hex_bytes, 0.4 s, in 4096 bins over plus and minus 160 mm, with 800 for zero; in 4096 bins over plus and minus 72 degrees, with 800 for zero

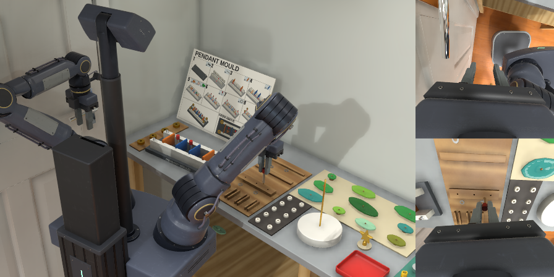R 191 1148 1688, 0 100 0, 79 0 -62, 13. L -423 1022 1782, 0 100 0, 79 0 -62, 40. Camera 1236, 0 52 85, 100 0 0

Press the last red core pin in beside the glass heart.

8453006E5800800800FFF8047FA803800800800A1F
